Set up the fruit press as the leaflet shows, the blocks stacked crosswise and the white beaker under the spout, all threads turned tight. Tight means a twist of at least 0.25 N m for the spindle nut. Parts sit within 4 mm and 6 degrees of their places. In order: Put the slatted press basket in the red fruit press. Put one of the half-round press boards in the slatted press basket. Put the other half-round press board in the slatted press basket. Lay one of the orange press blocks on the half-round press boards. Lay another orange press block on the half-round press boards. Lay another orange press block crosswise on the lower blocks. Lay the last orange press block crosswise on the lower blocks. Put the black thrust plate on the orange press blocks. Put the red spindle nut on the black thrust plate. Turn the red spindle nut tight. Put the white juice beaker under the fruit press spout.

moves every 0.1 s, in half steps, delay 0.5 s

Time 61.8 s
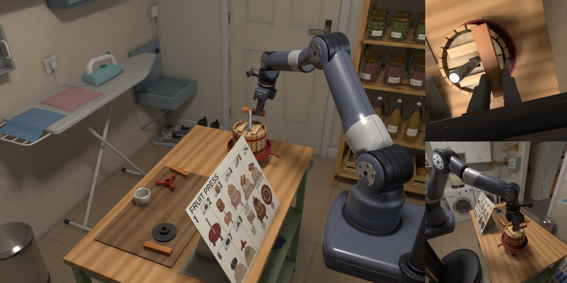C532 R542681590484598508543500590019e582588515

hold
R499498496
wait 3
R501508496502502501500
R500516494
R496524491
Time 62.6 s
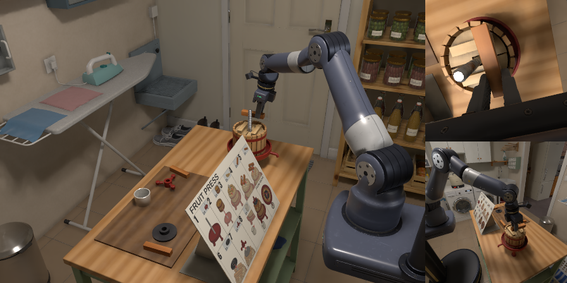C532 R541681589484598508543500590019e582588514

R497530489
R498528491
R499522496
R501514498
R501510498
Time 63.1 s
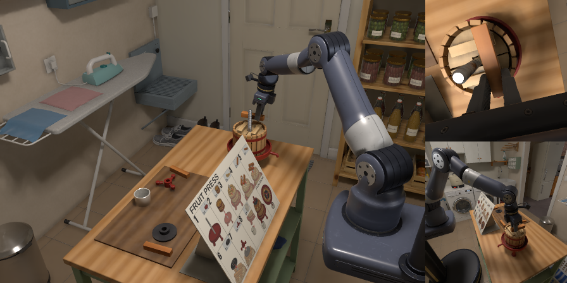C532 R541685588484598508544499590019e581588514

hold
R502502499
hold
hold
R501502498500500500510
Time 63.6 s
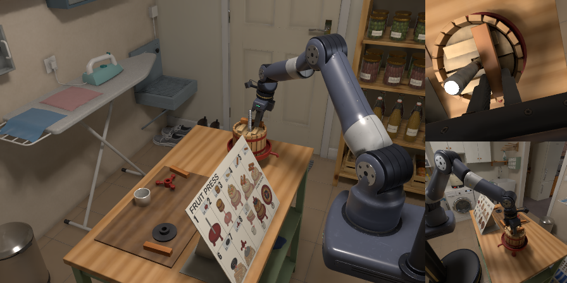C532 R541690587484598509544499590019e580590515

hold
hold
hold
R502498499
hold
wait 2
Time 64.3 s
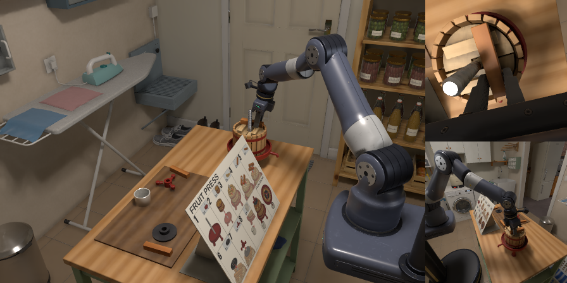C532 R541691587484598508544500590029e580590516

R502492499
R503482497
R505468495
R506460491
R504458478500502500500
R494464459499502502500
R475478437501504504500
R457492422501506504500
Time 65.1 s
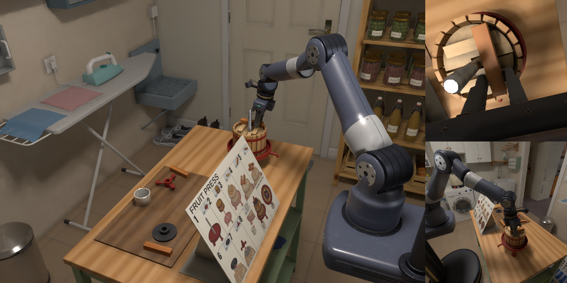C532 R541688587484598508544499590029e581588514

R435504425501508504500
R414512435503508505515
R395518453503508505500
R385518473502506507500
R381524489502506507500
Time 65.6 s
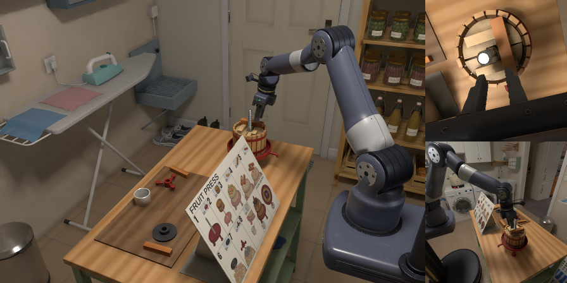C532 R538680576482598509546500589029e581579504

R382528499502508507500
R384536502502508507500
R387546498504508507500
R395556488505508505500
R404564480505508505500
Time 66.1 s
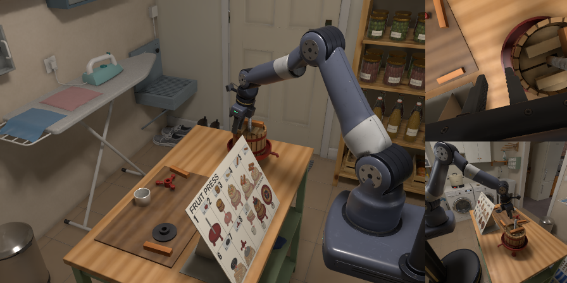C532 R512684564479597513552500585030e567584501

R422564473505506505500
R440562469503506505500
R461544475503504505500
R476530481
R492512492501502502500
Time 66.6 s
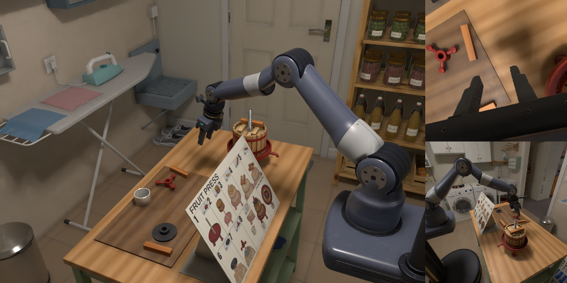C532 R481697562476595518559500581044e549602503

hold
hold
hold
hold
R502498501
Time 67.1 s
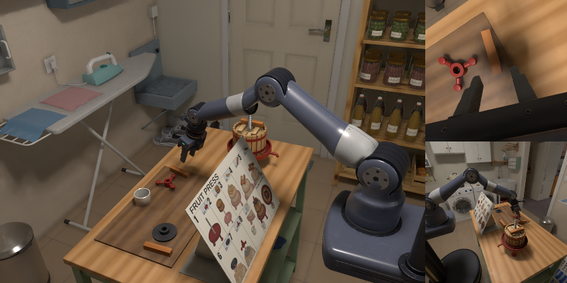C532 R468710556474594521562500579044e542611501

hold
R502498501
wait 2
R499516502
R495538503500498500500
R490558506
R485568508
R488566507
R490554506
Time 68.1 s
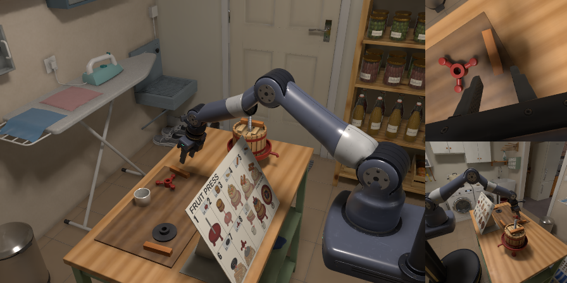C532 R468710557473594521562500578044e542612501

R495534505
R497518503
R499506502
hold
hold
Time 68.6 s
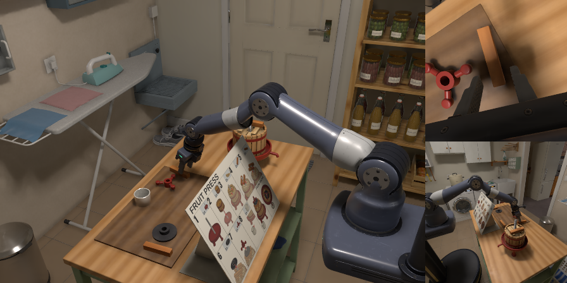C532 R465727558474594521561500579044e538626504

R502496499500500500460
R502496499500500500460
R502498499500500500460
hold
hold
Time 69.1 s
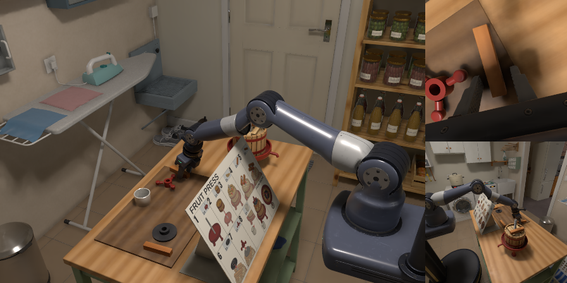C532 R464731559473594521561500579044e537629505

hold
hold
hold
hold
hold
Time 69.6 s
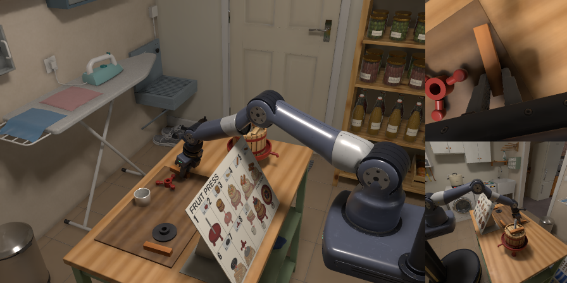C532 R464730559473594521561500579019e537629505

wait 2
R500492500
R502484501
R504470501
R508460502500498500500
R520448512
R538440521500496500500
R556434530500494500500
R572430534500494500500
R582428533500492500500
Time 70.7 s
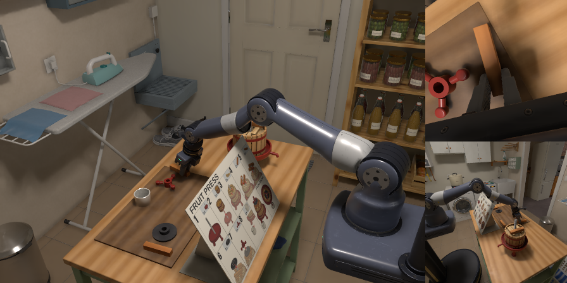C532 R465726559473594521561500579019e538625504

R587426530500492500500
R591424522500492500500
R591426514500492500500
R595428509500492500500
R598432506499492498500
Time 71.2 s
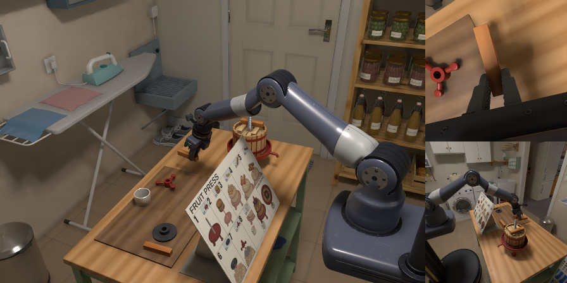C532 R478710566472594520557500582019e549607507

R601438500499490498500
R602446498500490500500
R601458500500492500500
R594474507500494500500
R572492511500496500500
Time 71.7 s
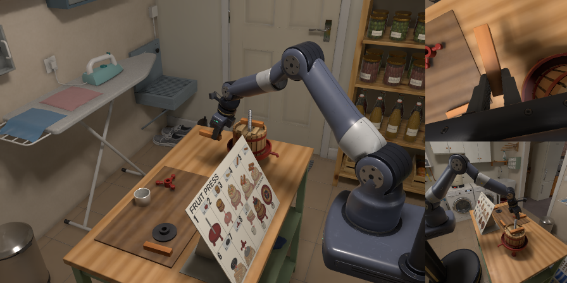C532 R503690571470594518551500586019e567587505

R552504516
R531510515501498498500
R513510512
R505506505
hold
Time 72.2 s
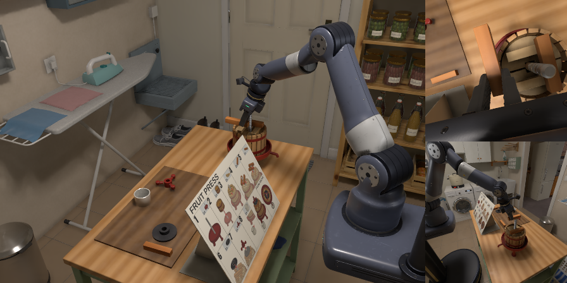C532 R529679572469594515544500590019e582577502

hold
R500498500
R500500500
R502506501
R503514503
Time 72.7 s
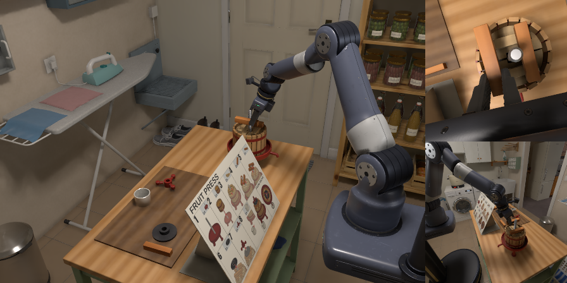C532 R534681575469594515543500590019e583578504

R507522506
R506528508500502500500
R505526503
R502520501
R501514498
R501510498
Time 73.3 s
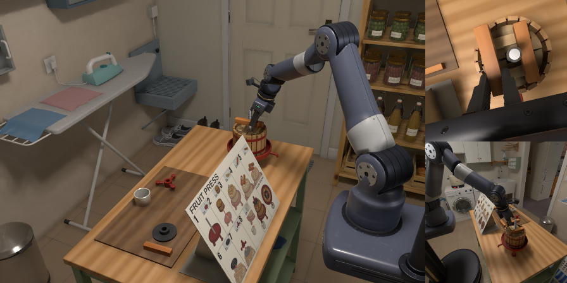C532 R535684575469594515543500590019e583579505

hold
R502500501
hold
hold
R501502498500500500510
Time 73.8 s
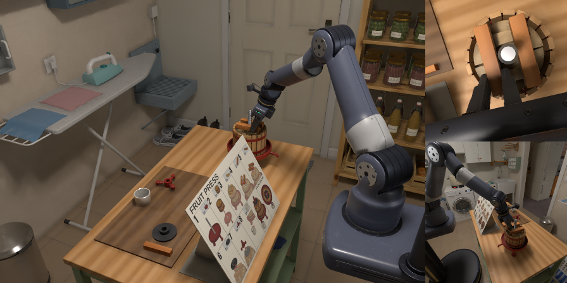C532 R535690576470594515544500590019e582582508

hold
hold
hold
hold
hold
hold
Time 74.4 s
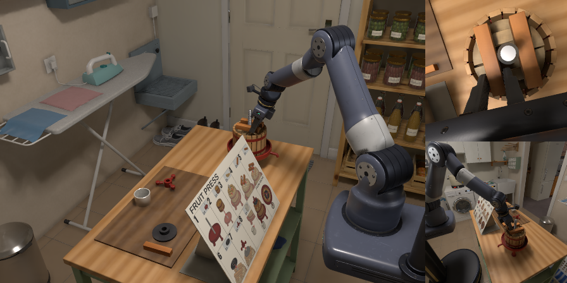C532 R535690576470594515544500590029e582582508

hold
hold
R501498498
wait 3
R503492497
R505484495
R510470494
R511462490
R501458480
R485466465499498498500
R458478447497498495500
R437494433498498493500
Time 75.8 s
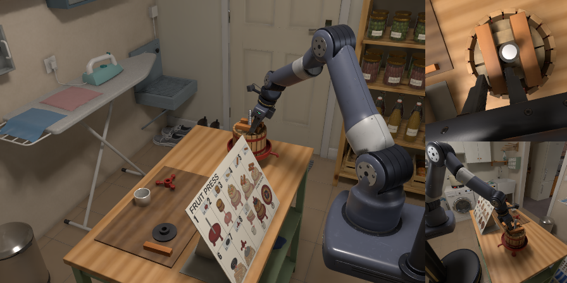C532 R536688576470594515544500590029e583580506

R422504419496498493500
R415510415496498493515
R412512410496498493500
R413514406496498493500
R417514407496496493500
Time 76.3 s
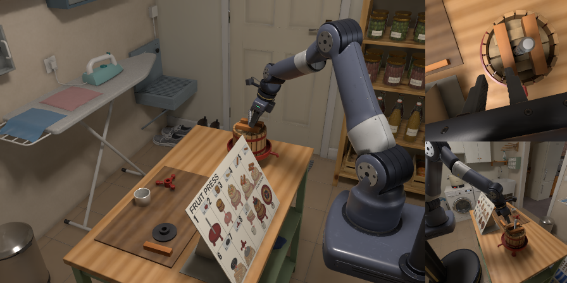C532 R531680567472595514543500590029e581575498

R419516408496496493500
R420516406496498493500
R420518404496498493500
R425520403496498493500
R427522404496496493500
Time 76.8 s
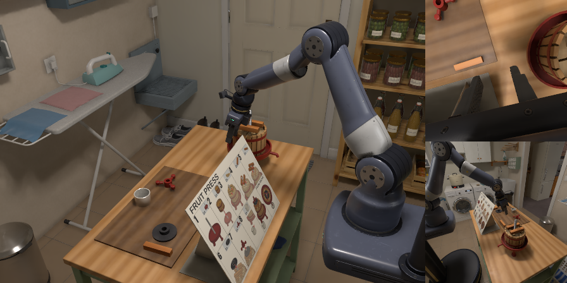C532 R508683543479597510541500591044e568576489

R428524404496496493500
R429526402496498493500
R431528403496498493500
R431532403496498493500
R433534403495498495500
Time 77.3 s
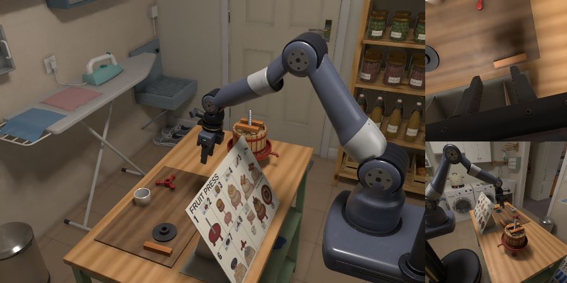C532 R486688518486599507539499592044e553582480

R435534402495496495500
R435538402496496493500
R437540404497498495500
R444538415497498497500
R452532425
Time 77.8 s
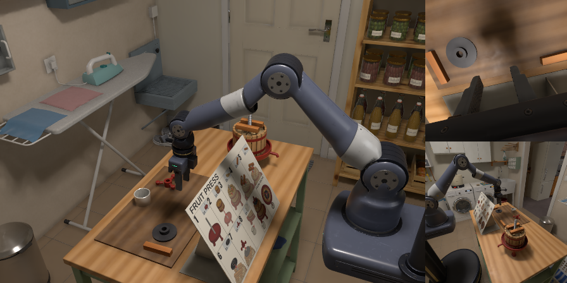C532 R466697492494600503537499593044e537594470

R466524447
R480514468500500500500
R491504487
hold
hold
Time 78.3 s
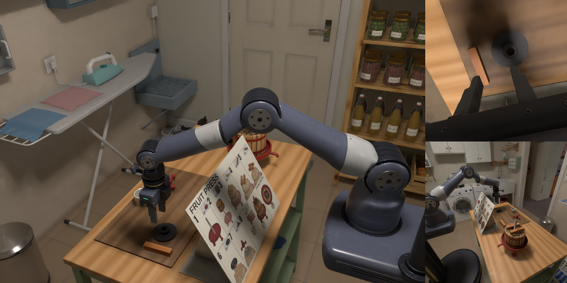C532 R449707467500600500535500594044e525614459

hold
hold
hold
R503498503
hold
